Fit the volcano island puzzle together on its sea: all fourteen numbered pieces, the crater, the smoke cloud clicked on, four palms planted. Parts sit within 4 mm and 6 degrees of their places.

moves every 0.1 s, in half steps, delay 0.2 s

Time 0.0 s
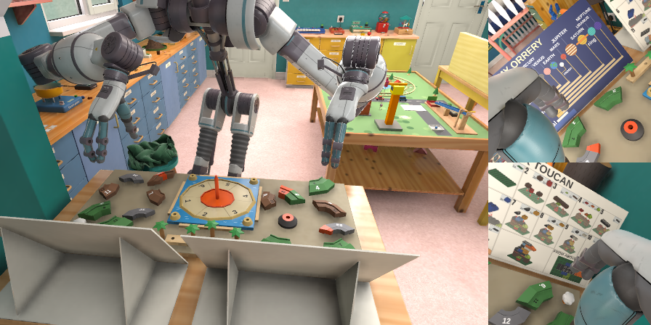C531 R411603441500600500463500407119t521486652i530630654m506630655e325570527 L560601435500600499537500593119t521513652i530370654m506370654e606608547

hold
B498502504
B493508513
B485516526
B478523537
B473528545
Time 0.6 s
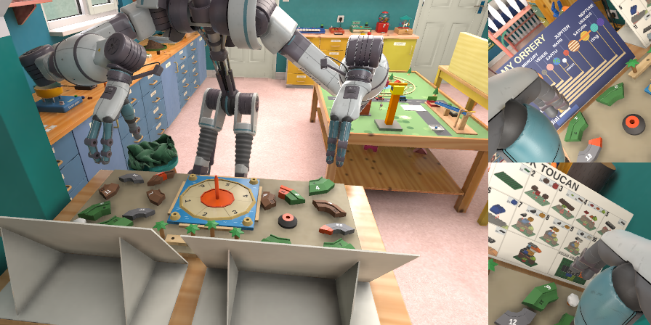C531 R416604441500600500465500406119t521486652i530630654m506630655e327570526 L565601438501600500534500594119t521513652i530370654m506370654e608608550

B471531549
B471530550
B474527545
B478522537
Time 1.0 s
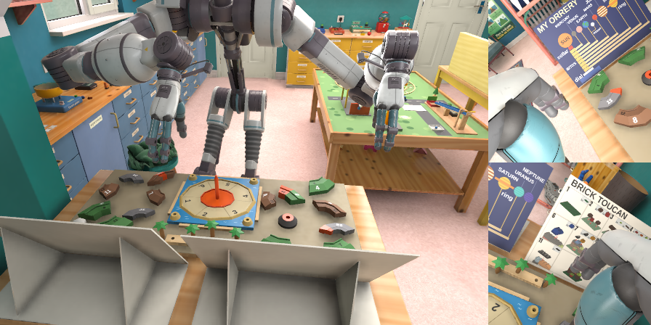C531 R455603442500600500478500402119t521486652i530630654m506630655e352570515 L603602460500600499521500598119t521513652i530370654m506370654e627608574

B485516527
B492508515
hold
hold
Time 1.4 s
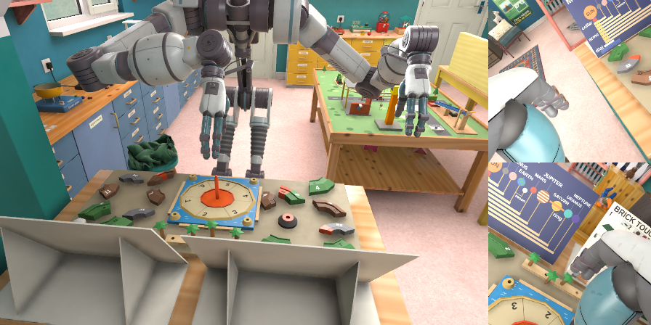C531 R482603447499600499488499401119t521486652i530630654m506630655e375570507 L627601480500600499511501599119t521514652i530370654m506370654e641608598

hold
hold
hold
hold
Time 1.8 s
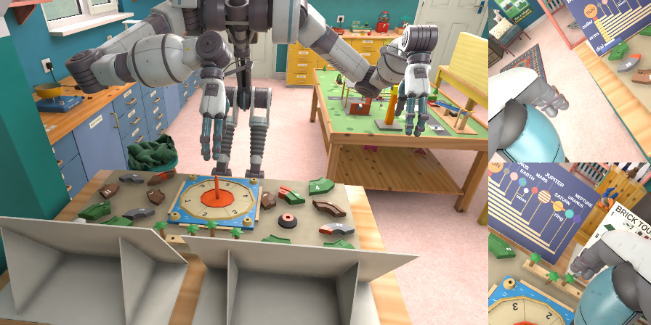C531 R481604446500600500488500401119t521486652i530630654m506630655e376570507 L626601479501600500511500599119t521514652i530370654m506370654e642608599

hold
hold
R498504499e502512501 L498502499
R502516501e514566507 L502516501e504504504
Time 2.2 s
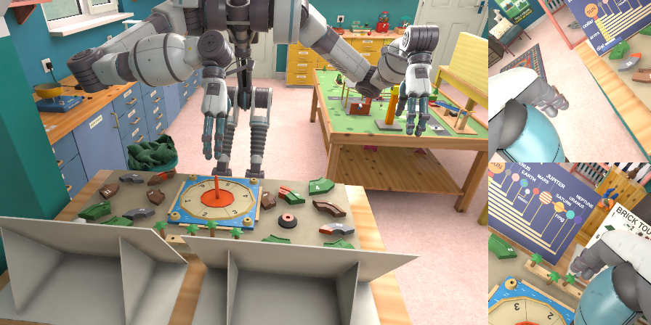C531 R482603447500600500488500401119t521486652i530630654m506630655e376570507 L627601479500600500511500599119t521514652i530370654m506370654e642608600

R503536504502500501500e531626513 L501534503502500501500e509514509
R502552501e540654518 L499548502e508524511
R501556498500500500500e546652521 L501552498500500500500e505532512
R501548498e545632518 L501548498e504532509
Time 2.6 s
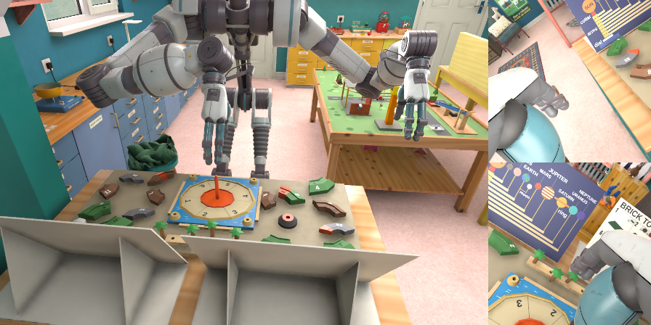C531 R482609447500600501488501401119t521486652i530630654m506630655e379584508 L627607480500600501511499599119t521514652i530370654m506370654e643610601

R500538500e542614514 L500540500e504532506
R500528500e546604512 L500534500e504530504
R500524500497500501500e551600510 L500526500e506528501
R501510498e554584509 L501512498498500499500e507518499
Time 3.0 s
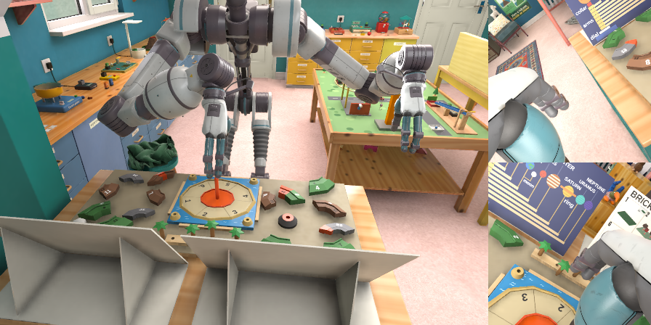C531 R482619447501600501489501401119t521486652i530630654m506630655e388613512 L627617480500600500511499599119t521514652i530370654m506370654e644616603

Re539546506 Le504504500
L500498500
hold
hold
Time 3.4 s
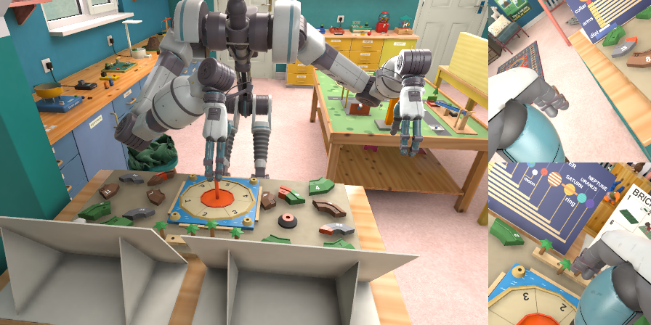C531 R482620447500600500488500401119t521486652i530630654m506630655e398630514 L627619479501600499511500599119t521514652i530370654m506370654e645620603

E499500
E486497
E458491
E425483
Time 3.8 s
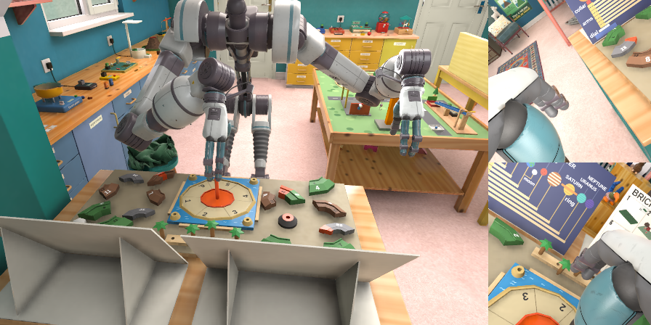C531 R482621447500600500488500401119t521486652i530630654m506630655e398630515 L627619480501600500511500599119t521514652i530370654m506370654e645620603

E400478
L500500500 E394477
E410480
E442487
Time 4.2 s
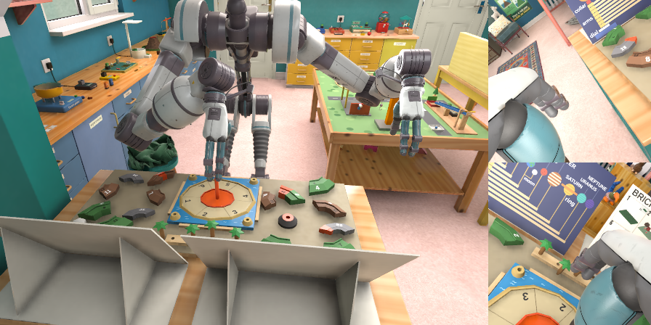C531 R482621447500600500488500401119t521486652i530630654m506630655e398629515 L627619480501600500511500599119t521514652i530370654m506370654e645620603

hold
hold
hold
hold
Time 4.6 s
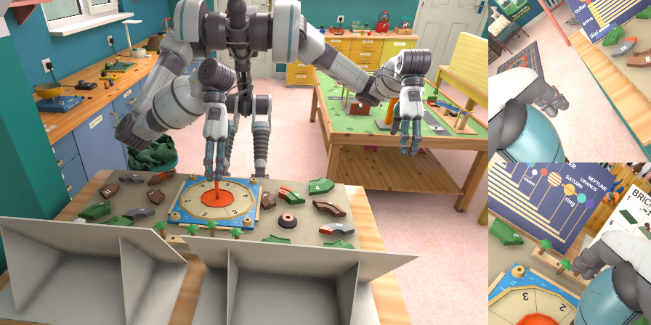C531 R482621447500600500488500401119t521486652i530630654m506630655e398629515 L627619480501600500511500599119t521514652i530370654m506370654e645620603

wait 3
Li499500500m500508500
Li496500500m500532494
Li493500499m501561471
Li493500499m502562446
Lm502536453
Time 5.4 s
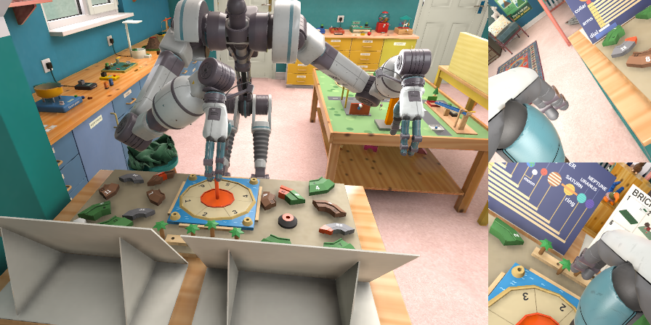C531 R482621447500600500488500401119t521486652i530630654m506630655e398630515 L627619480501600500511500599116t521514652i528371654m506384653e645620603

hold
Lm501503491
Lm501501494
hold
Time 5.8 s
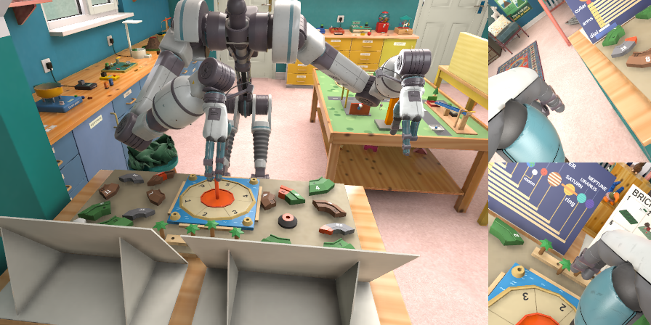C531 R482621447500600500488500401119t521486652i530630654m506630655e398630515 L627619480501600500511500599086t521514652i521371653m508444599e645620603

hold
Ri499500500m500492500
Ri496500500m500468494
Ri493500499m501439471
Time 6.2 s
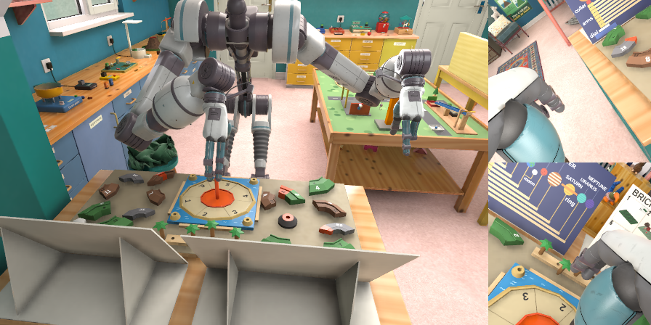C531 R482621447500600500488500401119t521486652i530630654m506630654e398630515 L627619480501600500511500599085t521514652i521371653m509445593e645620603

Ri493500499m502438446
Rm502464453
Rm501488475
Rm501497491
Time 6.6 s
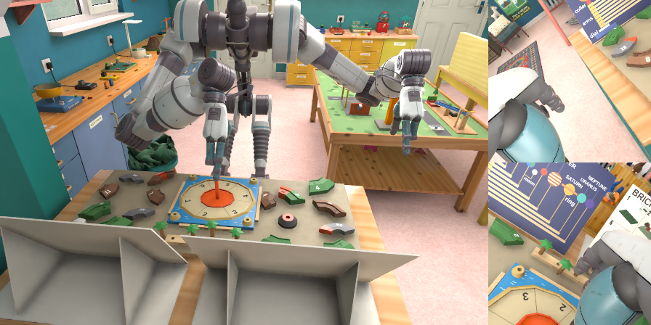C531 R482621447500600500488500401088t521486652i522629653m507560612e398630515 L627619480501600500511500599085t521514652i521371653m509445593e645620603

Rm501499494
hold
hold
hold
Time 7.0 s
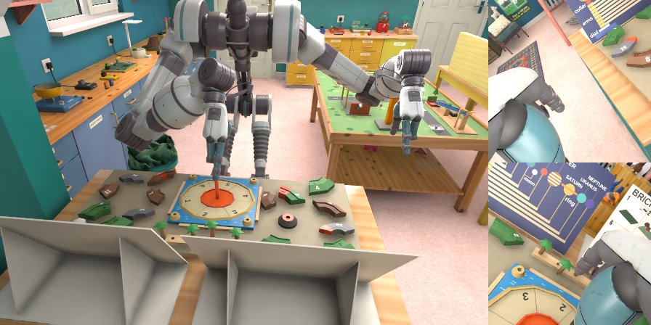C531 R482621447500600500488500401085t521486652i521629653m509554594e398630515 L627619480501600500511500599085t521514652i521371653m509445593e645620603

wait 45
R488500501501508506500t500501500i500493502 L489498493503502508500t500499500i500507502
R476500503499516510500t500504501i500489502e482472484 L474496487506502515500t500496501i500511502
R472500503499520512500t500507501i500487501e442418464 L463496478508502519500t500493501i500513501
R468502502500520514500t500509501i500489500e416370451 L457496473510500519500t500491501i500511500
